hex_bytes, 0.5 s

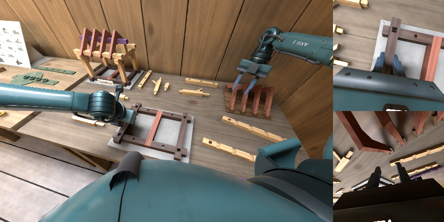R 347 320 423, -26 91 -32, 77 0 -64, 44. L -165 396 310, 4 88 47, 96 9 -25, 23. Base. Head -15 48. Camera 442, 0 74 67, 100 0 0

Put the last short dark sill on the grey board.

80080080080080080099B7DB7E982B7717FB7AFFFF800800800800800
